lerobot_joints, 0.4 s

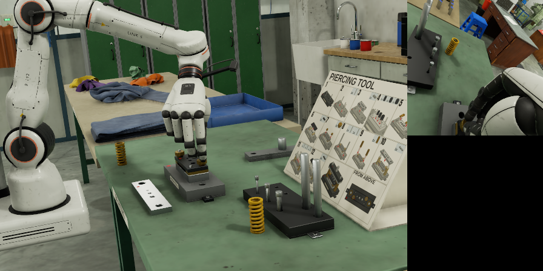R joints 15 6 107 -65 94 85, 473 -253 99, 0 -1 -100, -45 -89 1, 0, tips 26 58 174, 32 78 177, 8 66 171, -15 61 79, -31 59 72. Torso joints 397. Base. Camera 129 -1501 469, 27 93 -24, 95 -30 -9
{"j1.pos": 15.2, "j2.pos": 6.3, "j3.pos": 106.9, "j4.pos": -65.5, "j5.pos": 93.7, "j6.pos": 85.1, "grip.pos": 0, "thumb_x.pos": 25.5, "thumb_y.pos": 58.2, "thumb_z.pos": 173.7, "index_x.pos": 32.1, "index_y.pos": 78.3, "index_z.pos": 176.6, "middle_x.pos": 7.6, "middle_y.pos": 66.1, "middle_z.pos": 170.6, "ring_x.pos": -14.6, "ring_y.pos": 61.0, "ring_z.pos": 79.4, "little_x.pos": -31.2, "little_y.pos": 59.3, "little_z.pos": 72.2, "t1.pos": 397.1, "forward.pos": 0.0, "left.pos": 0.0, "turn_left.pos": 0.0}

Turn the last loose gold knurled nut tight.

{"j1.pos": 15.4, "j2.pos": 6.3, "j3.pos": 106.9, "j4.pos": -65.2, "j5.pos": 93.4, "j6.pos": 84.7, "grip.pos": 14, "thumb_x.pos": 21.4, "thumb_y.pos": 42.3, "thumb_z.pos": 176.2, "index_x.pos": 33.3, "index_y.pos": 90.9, "index_z.pos": 178.0, "middle_x.pos": 8.7, "middle_y.pos": 87.6, "middle_z.pos": 176.9, "ring_x.pos": -13.5, "ring_y.pos": 59.0, "ring_z.pos": 87.8, "little_x.pos": -31.4, "little_y.pos": 57.1, "little_z.pos": 79.3, "t1.pos": 397.2, "forward.pos": -0.2, "left.pos": 0.1, "turn_left.pos": 0.0}
